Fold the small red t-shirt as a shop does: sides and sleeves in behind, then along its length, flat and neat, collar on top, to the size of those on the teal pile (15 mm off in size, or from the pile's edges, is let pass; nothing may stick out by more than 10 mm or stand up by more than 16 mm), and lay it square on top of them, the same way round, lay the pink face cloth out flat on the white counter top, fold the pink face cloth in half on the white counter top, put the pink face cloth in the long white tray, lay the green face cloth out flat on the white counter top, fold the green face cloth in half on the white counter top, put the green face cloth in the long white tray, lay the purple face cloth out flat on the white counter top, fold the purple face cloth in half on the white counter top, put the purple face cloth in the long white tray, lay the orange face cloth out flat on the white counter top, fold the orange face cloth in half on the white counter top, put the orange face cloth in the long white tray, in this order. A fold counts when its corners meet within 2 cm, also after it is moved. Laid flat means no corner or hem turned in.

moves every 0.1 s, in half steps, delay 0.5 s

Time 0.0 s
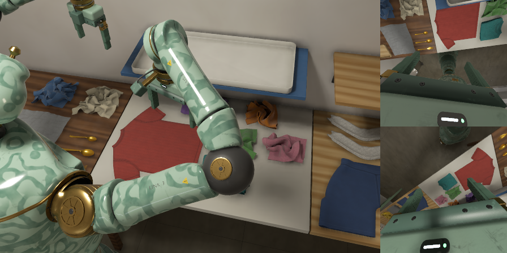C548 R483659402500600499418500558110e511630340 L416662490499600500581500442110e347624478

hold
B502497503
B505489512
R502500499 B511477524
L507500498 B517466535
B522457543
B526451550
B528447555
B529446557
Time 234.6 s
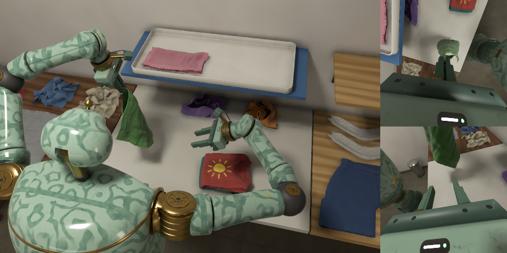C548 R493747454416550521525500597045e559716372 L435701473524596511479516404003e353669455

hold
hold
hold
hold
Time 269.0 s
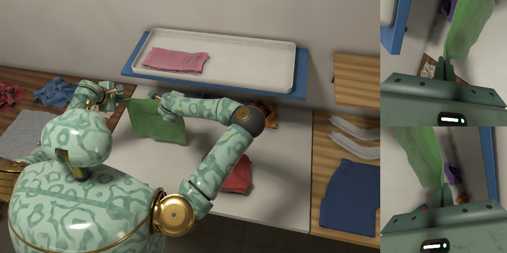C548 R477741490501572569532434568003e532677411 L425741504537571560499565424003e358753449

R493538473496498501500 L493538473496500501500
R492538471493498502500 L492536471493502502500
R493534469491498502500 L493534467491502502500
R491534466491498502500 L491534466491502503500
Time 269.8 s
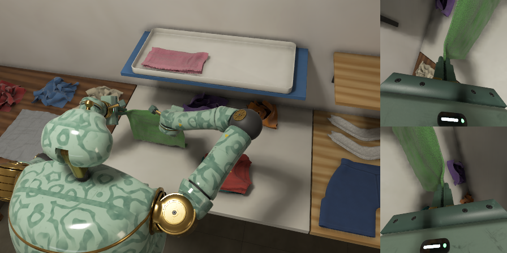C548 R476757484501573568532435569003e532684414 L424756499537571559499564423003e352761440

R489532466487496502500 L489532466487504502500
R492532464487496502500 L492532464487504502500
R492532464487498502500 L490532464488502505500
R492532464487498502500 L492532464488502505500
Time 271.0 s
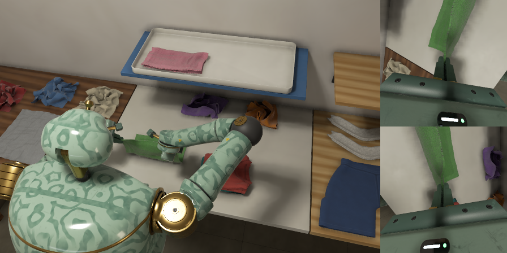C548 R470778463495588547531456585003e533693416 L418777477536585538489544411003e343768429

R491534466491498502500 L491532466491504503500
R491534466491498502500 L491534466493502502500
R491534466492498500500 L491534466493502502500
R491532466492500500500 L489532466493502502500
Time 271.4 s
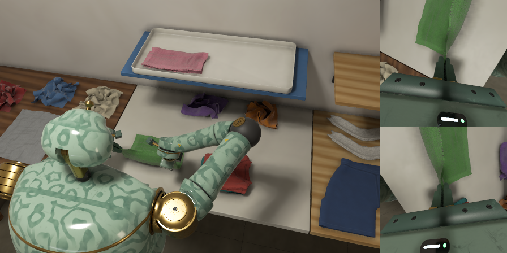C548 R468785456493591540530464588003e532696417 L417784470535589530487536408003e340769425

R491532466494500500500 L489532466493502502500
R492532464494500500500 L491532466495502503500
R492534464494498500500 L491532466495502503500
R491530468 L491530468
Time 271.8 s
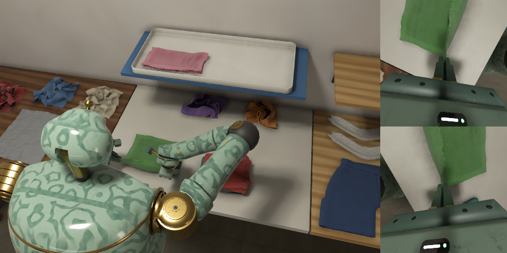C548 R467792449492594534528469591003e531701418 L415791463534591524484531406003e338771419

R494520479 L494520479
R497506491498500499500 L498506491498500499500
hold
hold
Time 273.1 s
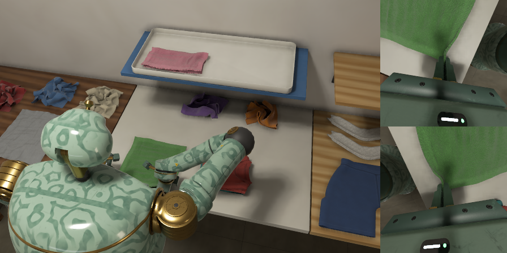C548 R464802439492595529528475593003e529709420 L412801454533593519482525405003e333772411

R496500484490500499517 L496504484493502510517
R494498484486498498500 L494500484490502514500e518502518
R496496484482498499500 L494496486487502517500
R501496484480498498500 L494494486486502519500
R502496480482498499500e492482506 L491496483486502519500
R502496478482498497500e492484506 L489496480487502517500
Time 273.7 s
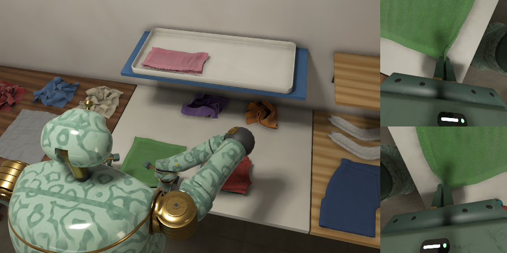C548 R464802438492596527528476593020e529709420 L412801453531594517482523405017e334772412

R501494477484498497500e497486503 L487494481489504516500
R501488482486498498500 L490486484490504512500
R502482486488498498500 L495480488491502510500
R499476496 L499474496496500507500e498466548
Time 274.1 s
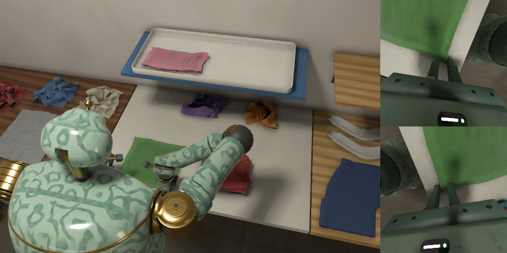C548 R464801435493599514526488596020e528706421 L411800449519598508478512403020e338771419

R499474504496500499507 L503474505499500504507e499468546
R502482515499500498500 L509482513499500504500
R504492522499500496508 L513492519500500506508
R507496527498500493500 L518494524502500509500
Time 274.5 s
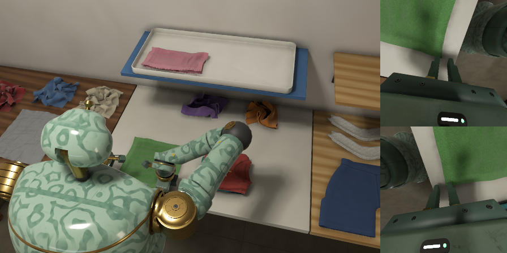C548 R464799431495600504525498597020e527703422 L408799446509600500475502403020e338767427

R505494525498500493500 L516494522502500509500
R502496515 L511496514
R501498504 L503498503502500501500
hold
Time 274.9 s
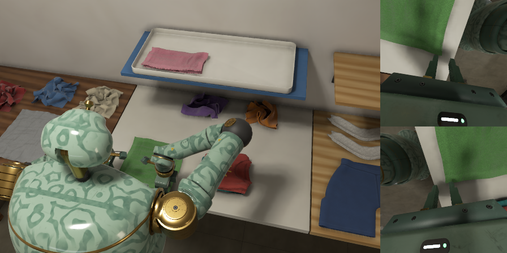C548 R464795432496600501525500597034e526700422 L409795447505600499475500403034e339762435

hold
R497510497 L501510498e498498499
R495522496 L501522498e495500496
R493530496 L501528498e496504493
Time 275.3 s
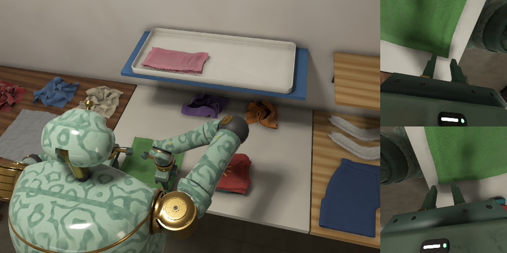C548 R465795437500600500524500597034e524699423 L412794451500600500475500403034e343760439

R492530498 L499530496
R492528498 L499528496
R495526496 L501526498500500500500
R497522497 L501522498
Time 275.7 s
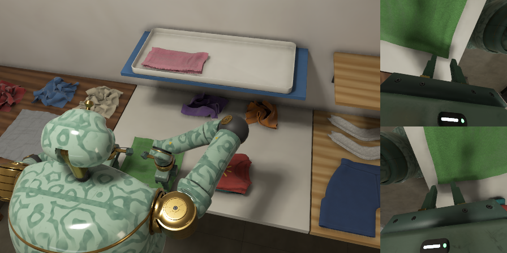C548 R465796436500600500524500597034e524700424 L412795451500600500475500403034e343760439

R500516500 L501516498
R500510500 L499510498
hold
hold
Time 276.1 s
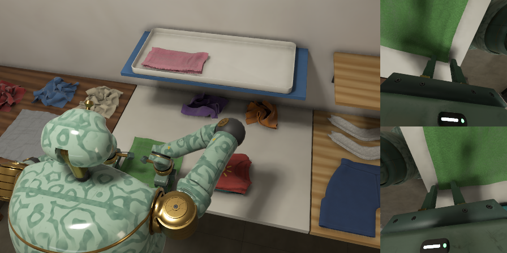C548 R463802436500600500524500597034e522705425 L412802450500600500475500403034e342762436

R501504502501500498500 L499504502
R501504504502500499494 L501504504502500501493
R502506507
R503504505502500499493 L501504504502500501490
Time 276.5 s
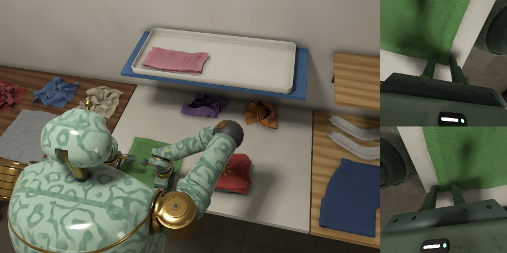C548 R463805436500600500525500597034e521707425 L412804450501600501475501403035e342763434

R503504505 L501504504502500499490
R503504505502500499490 L500504506504500499494
R502504507504500499490 L500504506
R503504505504500499497 L500504506502500501495
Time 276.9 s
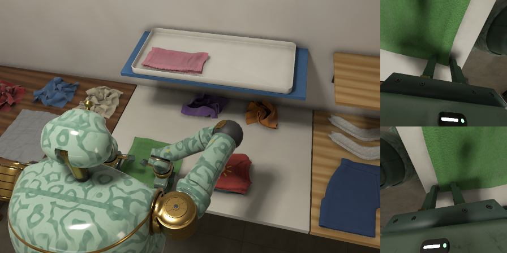C548 R463805436500600502525498597028e521706425 L412804451501600502475502403028e342764434

R504504507 L500504506504500499500
R504504507502502499497 L500504506504500499495
R504504507504502499500 L500504506504500499495
R503504505504500499500 L500506508
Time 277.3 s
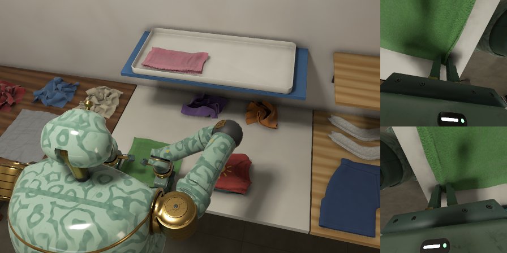C548 R463805437501600504524496597012e521706426 L412804452501600505475505403014e342764434

hold
hold
hold
hold
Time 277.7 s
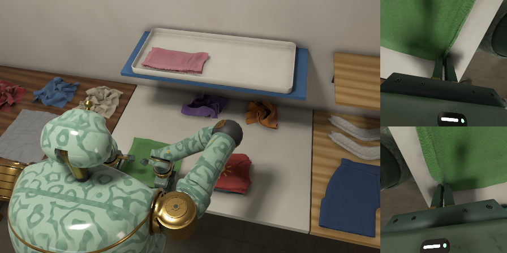C548 R464805438502600507525493597005e521706426 L413804453502600507475508404007e342764433

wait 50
R503490505498500499500 L500492506
R505478510496500501500 L503478511496500499500
R506468516495500503500 L503468518494500498500
R505462518497500503500 L505462518494500500500
R506460521494500505500 L506460523496500501500e512476529
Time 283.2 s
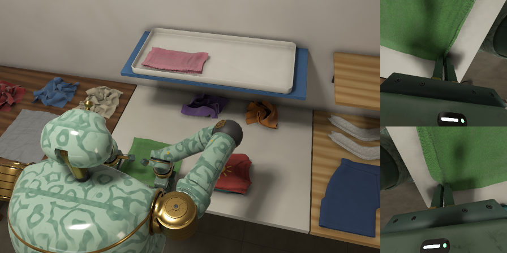C548 R464805439502600509525491597005e521706426 L413804453502600508475509404007e342764433

R508460528494500505500 L508460528494500498500e512476529
R511462534494500505500 L508462536494500498500e514474531
R513464539495500503500 L511464541492500500500e517472532
R516468544493500504500 L512466545492500500500
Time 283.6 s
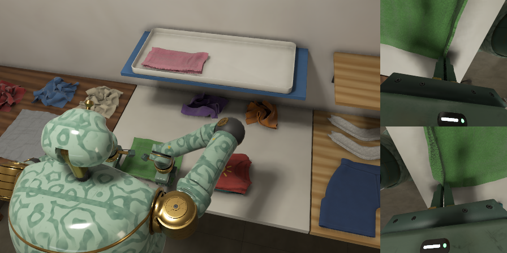C548 R465799442500600506524494597005e523702424 L414798457503600505475505403004e343760438

R516472551494500505500 L514472550494500498500
R515480555494500505500 L513480554494502498500
R517486555494500505500 L514484556492502500500
R516492557493500504500 L514492558492500500500e539490516
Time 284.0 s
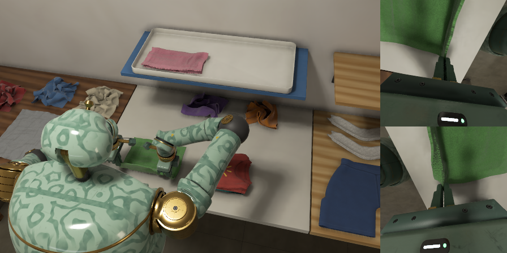C548 R467791449497600502525499597005e525697423 L415790464503600500475501403004e346755445

R518498558494500505500 L514498558494500498500
R517506553494498505500 L512508556494500498500
R516514551494498505500 L511514553494500500500
R515520548495500503500 L511520547494500500500
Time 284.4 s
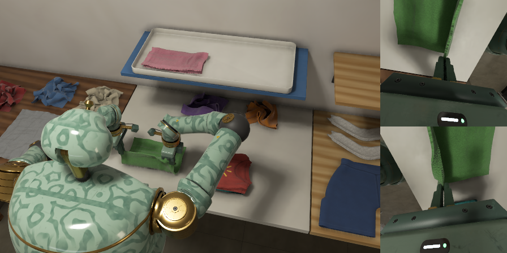C548 R470787460494600497525504597005e525697423 L418786475504600495474496404004e352750450

R515526542495500503500 L510526543494500500500
R514528536495500503500 L508530536496500499500
R512532531495500503500 L505532531496500499500
R509534526497500503500 L503534526496500501500
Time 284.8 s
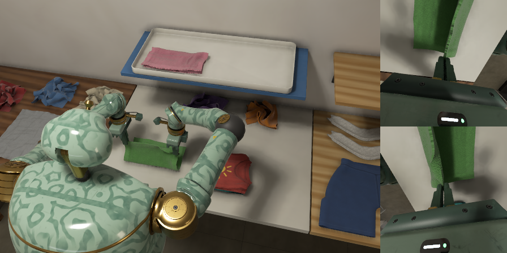C548 R474788472490599493523509597005e521701426 L422787487505599489474491404004e361749452

R508534521497500503500 L503534520496500501500
R508534515496500501500 L502534515496500501500
R505530510496500501500 L501532511
R503520505 L498520506500500500500
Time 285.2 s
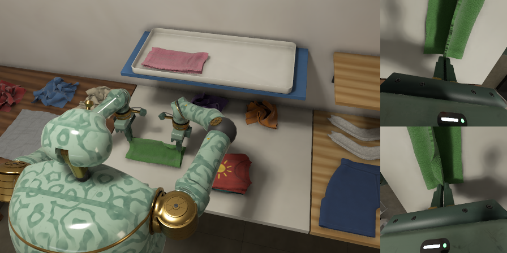C548 R476793480488599488523514596005e515708429 L424792495506599484474486404004e370748453

hold
hold
hold
R505498506505500497513 L500502508504500499514
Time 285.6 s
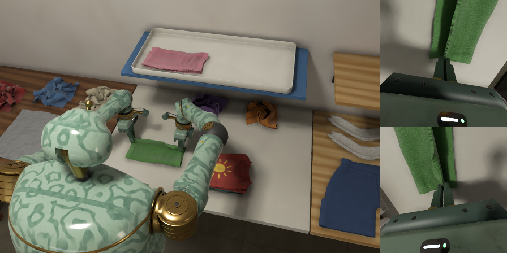C548 R477800484485598485523518596005e509715430 L425799499506598481474483405004e376746453

R506496514509502497517 L501502517509500498518
R506494516514502494500 L503498518515498498500
R504494516518502495500 L504494516518498497500
R506494516520502496500 L503496518518498495500
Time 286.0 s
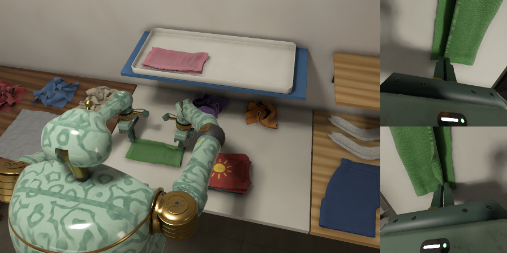C548 R477801484485598485523518596005e508716431 L425800499506598481473483405004e376747453

R505496518518502495500 L504496520518498495500
R506496523516502494500 L506496523518498495500
R505492525516502496500 L505492525516498496500
R504484520514502496500 L504486520513498498500
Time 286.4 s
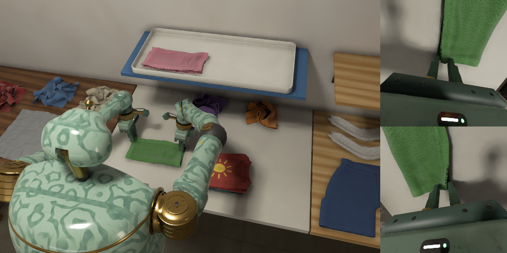C548 R478800488488599495524508597022e510714430 L425800503508599490474492404022e375747453

R504478514511500497500 L503478511511498497500
R501474502507500498500 L499472502
R500472494504500499505 L498472493504500499505
R496478480501500498500 L495478482503500503500
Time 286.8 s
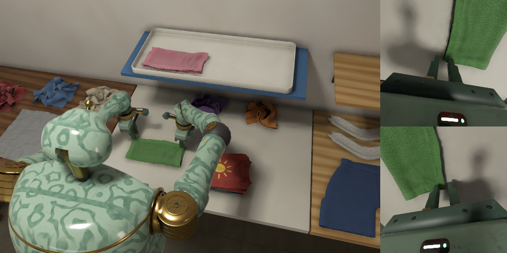C548 R480799492491599507525496597022e513712429 L427799507511599502475505403022e372749452

R493486469499500496507 L492488471503500505507
R489492453498500491500 L488492455502500507500e480524484
R483492439498500491503 L485492439502500507500
R479494423498500491500e516460490 L481494423504500507500
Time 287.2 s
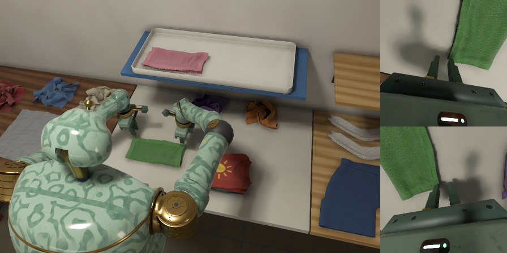C548 R480794494493599513526489596026e515708428 L427794509513599508476511403027e370749452

R476496412498500491500 L478498412504500507500
R475500409498500493500 L479502410502500509500
R478502418500502494500 L481502417500500506503
R488502448 L489502447
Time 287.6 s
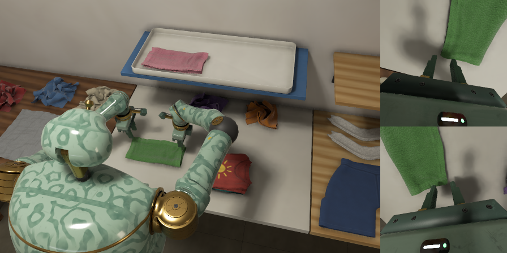C548 R478792485497599512525489596036e518703427 L425792500509599510476512404034e365753449

L494502479499500502500
L499500498
hold
hold
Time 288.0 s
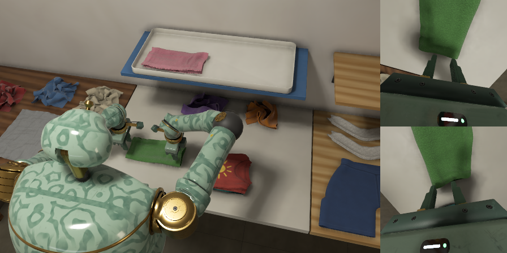C548 R473792467502599512525487596036e521696425 L421792482504599513475513404037e356758445

hold
hold
hold
L501500502
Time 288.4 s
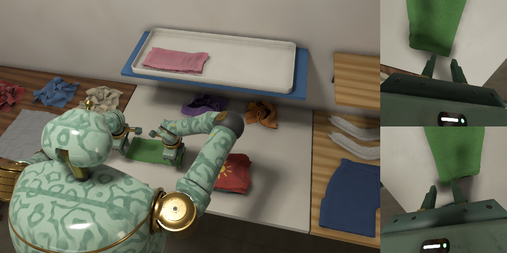C548 R473792465503599512525488596036e521696425 L420792479503599512475513404037e354758445

hold
hold
hold
R505506518498500501489 L504506516498500501489
R511514539493500502474 L507512531493500502474
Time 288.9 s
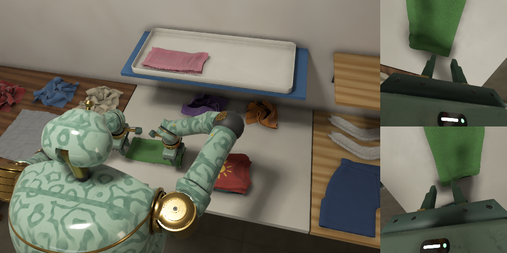C548 R473792465503599512525488596036e521696425 L420792479503599512475513404037e354758445

R516522553491498502500 L512520545491500502500
R516526557491498502490 L511524547491500502489
R514528552491500503500 L512524545491500502500
R513526548491502503500 L511524541491500502500
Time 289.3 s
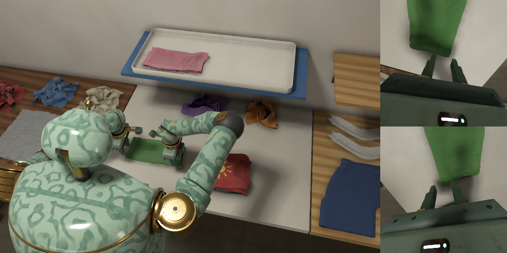C548 R473793466503599511525488596025e521696425 L420792481503599512475512404035e355758445

R509524538493500502500 L509524534493500502500
R508522529496500501500 L507522527495500503500
R506516521498500501500 L505516525
R507508517 L505510525
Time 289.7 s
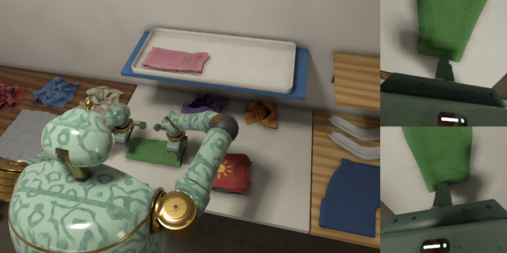C548 R476798477501600504525496597000e516704428 L423797491501600505475505403000e363756448

R508504515 L505504525501500498500
R506502514 L505502525
R506502514 L504502522
R507502512 L504502520
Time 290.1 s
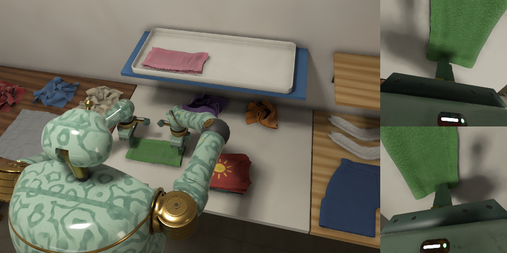C548 R478803484500600500525500597000e510711430 L424802497499600500475500403000e370753449

R504504507 L502504513
R501506502 L501506504
L500506500
R500504500
